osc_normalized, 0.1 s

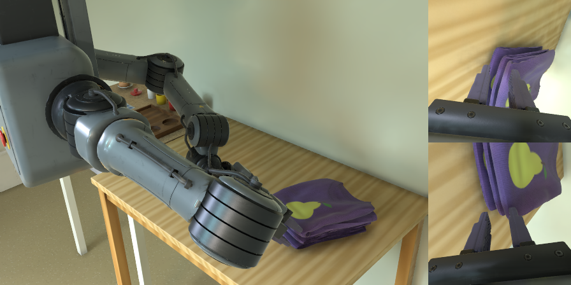R 411 -325 65, 67 0 -74, 73 -10 67, 32. L 430 -182 64, 65 -15 -74, 74 -10 67, 32. Base. Camera -162 -980 777, 45 76 -47, 85 -53 -5

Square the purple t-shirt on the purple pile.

[-0.026, 0.006, 0.026, 0.007, 0.046, 0.007, 0.33, -0.027, 0.002, 0.027, 0.006, 0.048, 0.000, 0.32, 0.000, 0.000, 0.000]
